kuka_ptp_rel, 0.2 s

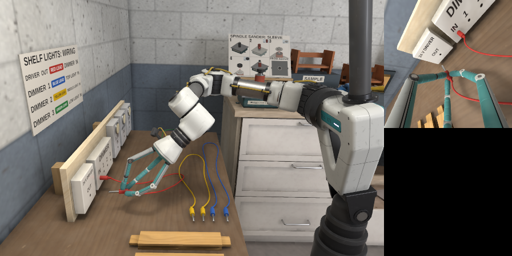R joints 108 28 -92 106 -130 68 70, 713 53 73, 71 22 -67, -64 -20 -74, 11, tips 0 -10 198, 12 4 199, -12 5 199. Torso joints 185. Base. Camera 542 757 529, -2 -94 -35, -100 1 3

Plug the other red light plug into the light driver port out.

PTP_REL {A1 -0.74, A2 -0.21, A3 -0.22, A4 -1.21, A5 -0.58, A6 -0.94, A7 -0.49}
GRIP(0.0)
